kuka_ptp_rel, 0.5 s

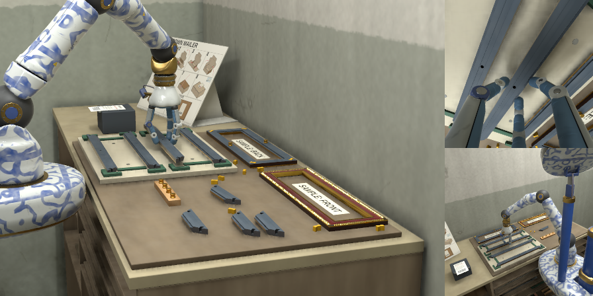R joints -5 35 33 96 -22 55 45, 486 235 67, 0 1 -100, 100 1 0, 40, tips 0 -27 152, 24 15 152, -24 14 152. Torso joints 518. Base. Camera 27 -1766 554, 29 92 -25, 95 -30 0

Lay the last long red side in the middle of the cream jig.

PTP_REL {A1 0.36, A2 0.37, A3 -0.17, A4 0.93, A5 -0.11, A6 -1.59, A7 -0.38}
GRIP(25.2)
